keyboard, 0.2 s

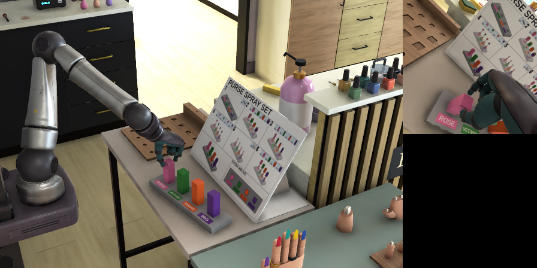R -100 926 1382, -1 100 0, 79 1 61, 20, tips 14 24 124, 15 72 126, 7 45 64, -10 42 57, -22 41 51. Base. Camera 1033, 0 51 86, 100 -1 0

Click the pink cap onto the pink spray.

> a4 r23 s1 z17 thumb 0 -3 0 index 0 2 0 middle -1 0 3 ring 0 0 4 little 1 -1 4
